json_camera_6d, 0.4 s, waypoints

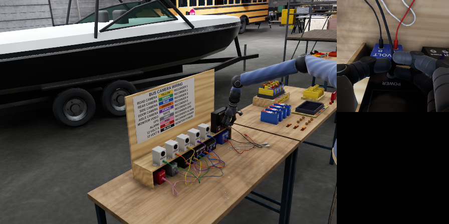R 442 112 2119, -9 88 46, -69 28 -67, 3, tips 0 -14 159, 15 9 159, -15 13 161. Base. Camera 1012, -5 -94 -35
{"arm": {"position": [0.442, 0.112, 2.119], "rotation": [0.722, 0.378, -0.580, -0.686, 0.283, -0.670], "gripper": 0.003, "thumb": [0.000, -0.014, 0.159], "index": [0.015, 0.009, 0.159], "middle": [-0.015, 0.013, 0.161]}, "base": [0.000, 0.000, 0.000]}

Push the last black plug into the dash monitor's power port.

{"arm": {"position": [0.434, 0.108, 2.126], "rotation": [0.721, 0.378, -0.581, -0.687, 0.282, -0.669], "gripper": 0.000, "thumb": [0.000, 0.000, 0.150], "index": [0.015, -0.001, 0.153], "middle": [-0.015, -0.002, 0.153]}, "base": [0.000, 0.000, 0.000]}
